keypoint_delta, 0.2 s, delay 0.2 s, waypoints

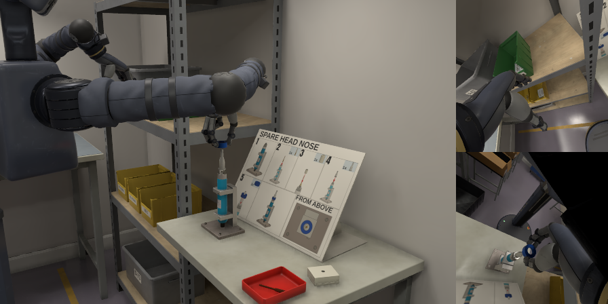R -20 259 1148, 0 100 0, -93 0 -37, 26, tips 15 25 124, 24 66 126, 6 67 125, -10 43 56, -22 41 51. L -361 144 1372, 0 100 0, -71 0 -71, 96, tips 15 12 123, 21 -106 124, 4 -106 125, -13 -107 122, -28 -104 102. Base. Camera 532, 0 25 97, 100 1 0

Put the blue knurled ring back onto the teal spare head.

R500506499486499497514499505t501512497i499495499m500494498r500500500l501499500 L500500500 B500500500
